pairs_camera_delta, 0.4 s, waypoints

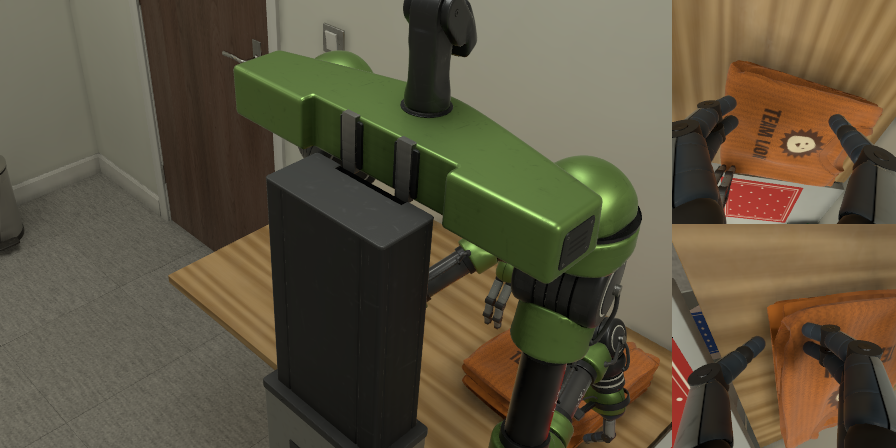R 469 392 1581, -20 66 73, -65 -64 40, 40, tips 0 -29 146, 12 27 146, -12 28 147. L 364 173 1732, 0 81 58, 63 -45 63, 100, tips 0 59 146, 12 -58 147, -12 -58 146. Base. Camera 2109, 0 -82 -58

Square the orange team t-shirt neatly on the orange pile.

R: position x=+28 y=-8 z=-1 rotation rx=+19.6 ry=-9.8 rz=+15.4 grip=+1 thumb thumb_x=+0 thumb_y=+0 thumb_z=+0 index index_x=+0 index_y=+1 index_z=+0 middle middle_x=+0 middle_y=+0 middle_z=-1 | L: position x=+0 y=+0 z=+0 grip=+1 thumb thumb_x=+0 thumb_y=+1 thumb_z=+0 index index_x=+0 index_y=+0 index_z=+0 middle middle_x=+0 middle_y=+0 middle_z=+1 | base forward=+0 left=+0 turn_left=+0.0
